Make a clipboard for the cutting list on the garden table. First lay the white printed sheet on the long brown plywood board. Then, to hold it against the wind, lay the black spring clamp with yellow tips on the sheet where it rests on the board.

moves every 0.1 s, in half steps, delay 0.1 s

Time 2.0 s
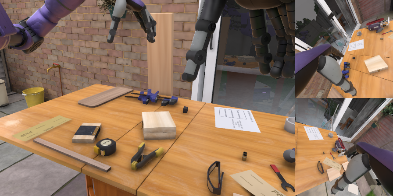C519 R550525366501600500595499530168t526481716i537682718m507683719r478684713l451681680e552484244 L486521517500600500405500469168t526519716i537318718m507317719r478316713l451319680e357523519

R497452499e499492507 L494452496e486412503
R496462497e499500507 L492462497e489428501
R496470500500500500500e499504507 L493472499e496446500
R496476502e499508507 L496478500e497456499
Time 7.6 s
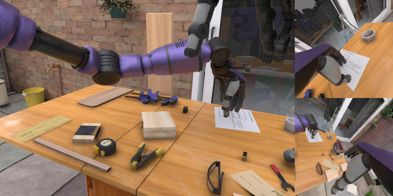C519 R550513366500600500595499530168t526481716i537682718m507683719r478684713l451681680e552482248 L607604499501600500429500429066t527464718i536372720m507372720r478371713l452367691e458547472

L499506498
L499510498
L500510500
L500510500
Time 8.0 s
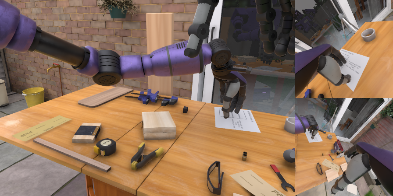C519 R550513366501600500596499530168t526481716i537682718m507683719r478684713l451681680e552482248 L608606499500600501429500429066t527464718i536372720m507372720r478371713l452367691e459547472

L500508500
L499508498500498500500
L499508498
L500508500
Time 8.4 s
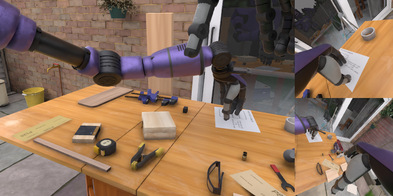C519 R550513366501600500595499530168t526481716i537682718m507683719r478684713l451681680e552482248 L608609499500600500430500429066t527464718i536372720m507372720r478371713l452367691e459547471

L498508501
L498508501
L498508501
L500508500
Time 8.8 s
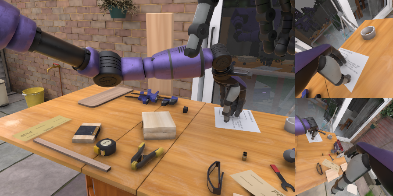C519 R550513366501600500595499530168t526481716i537682718m507683719r478684713l451681680e552482248 L609611500499600500430500429066t527464718i536372720m507372720r478371713l452367691e460548470

L497508499
L497508499
L497508499
L497510499e523488482
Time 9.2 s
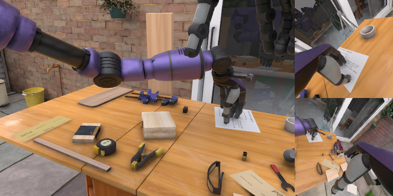C519 R550513366500600500595499530168t526481716i537682718m507683719r478684713l451681680e552482248 L609614500500600501430500429066t527464718i536372720m507372720r478371713l452367691e460549469

L496510497
L497508499
L497506499
L497510499
